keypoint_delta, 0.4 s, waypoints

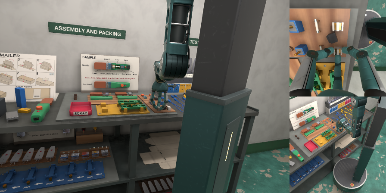R 102 315 947, 0 100 0, -20 0 -98, 19, tips 0 -20 153, 18 11 154, -10 6 153. Base. Camera 357, 2 27 96, 100 -8 0

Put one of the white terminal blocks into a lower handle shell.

R499494500497501484503501514t500508496i490494495m502499499 B500500500
